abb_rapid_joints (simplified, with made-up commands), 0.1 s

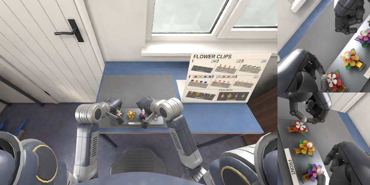R joints -12 -3 -14 123 8 -84 -13, 351 -30 59, 0 0 -100, 76 65 0, 12, tips 18 28 106, 17 66 108, 7 44 73, -10 40 65, -22 39 57. L joints 30 -14 -36 129 3 -82 -18, 355 118 60, 0 0 -100, -93 36 0, 2, tips 17 -34 106, 19 -57 108, 7 -45 63, -10 -43 56, -22 -42 51. Torso joints 539. Base. Head 0 56. Camera 101 -1 628, 56 0 -83, 0 -100 0
T_ROB_R: MoveAbsJ [-11.9,-3.0,-13.9,122.5,8.2,-83.5,-13.1], v10, fine, tool0;
T_ROB_R: g_MoveTo 12.5;
T_ROB_R: Set_thumb [17.7,27.6,106.3];
T_ROB_R: Set_index [17.3,66.4,107.8];
T_ROB_R: Set_middle [6.5,43.6,73.3];
T_ROB_R: Set_ring [-9.7,40.2,64.6];
T_ROB_R: Set_little [-21.6,39.1,57.0];
T_ROB_L: MoveAbsJ [30.1,-14.2,-36.4,129.0,2.7,-82.0,-18.1], v10, fine, tool0;
T_ROB_L: g_MoveTo 1.7;
T_ROB_L: Set_thumb [17.2,-34.0,106.2];
T_ROB_L: Set_index [18.5,-56.8,108.0];
T_ROB_L: Set_middle [6.6,-44.8,63.0];
T_ROB_L: Set_ring [-10.1,-42.5,55.6];
T_ROB_L: Set_little [-21.8,-41.5,51.1];
Set_torso [538.7];
Set_base [0.0,0.0,0.0];
Set_head [0.0,56.1];

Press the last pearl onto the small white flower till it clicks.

T_ROB_R: MoveAbsJ [-11.9,-3.0,-13.9,122.5,8.3,-83.4,-13.2], v10, fine, tool0;
T_ROB_R: g_MoveTo 12.6;
T_ROB_R: Set_thumb [17.6,27.6,106.3];
T_ROB_R: Set_index [17.0,66.4,107.8];
T_ROB_R: Set_middle [6.5,43.8,73.5];
T_ROB_R: Set_ring [-9.8,40.2,65.2];
T_ROB_R: Set_little [-21.6,39.1,59.0];
T_ROB_L: MoveAbsJ [29.3,-15.4,-37.3,129.5,0.4,-81.2,-16.1], v80, fine, tool0;
T_ROB_L: g_MoveTo 0.0;
T_ROB_L: Set_thumb [17.6,-39.0,104.1];
T_ROB_L: Set_index [19.6,-51.0,105.0];
T_ROB_L: Set_middle [6.6,-44.8,62.9];
T_ROB_L: Set_ring [-10.6,-42.0,56.0];
T_ROB_L: Set_little [-21.3,-41.2,51.5];
Set_head [0.1,56.0];
